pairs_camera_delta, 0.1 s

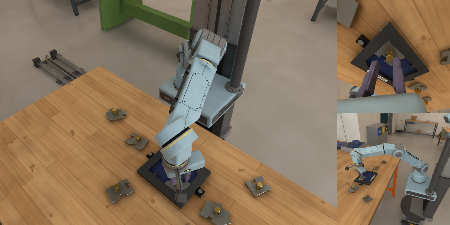R 18 192 721, 1 70 71, -94 25 -23, 30. Base. Camera 714, -1 -70 -72

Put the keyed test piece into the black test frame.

position x=+16 y=-1 z=-19 rotation rx=-2.9 ry=+1.0 rz=-0.9 grip=+4 | base forward=+0 left=+0 turn_left=+0.0
